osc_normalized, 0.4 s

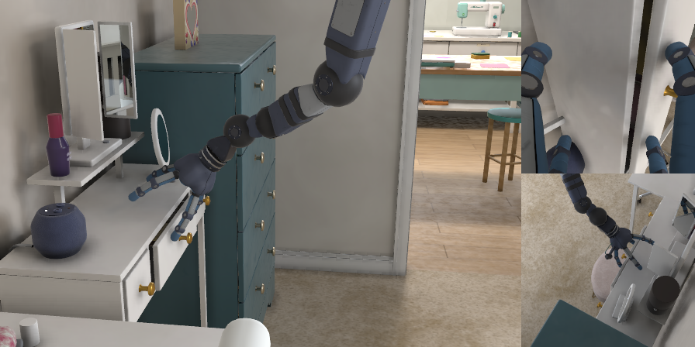R 428 -221 108, 70 -11 -71, -39 78 -50, 150, tips 0 -86 147, 87 0 146, 0 87 146, -86 0 147. Base. Camera 219 1155 625, -1 -95 -31, -100 1 0

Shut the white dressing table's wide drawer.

[0.075, -0.012, -0.004, 0.000, 0.000, 0.000, -0.89, 0.000, 0.000, 0.000, 0.000, 0.000, 0.000, 0.000, -0.007, -0.001, 0.000, 0.000, 0.000, 0.000, 0.000, 0.000]
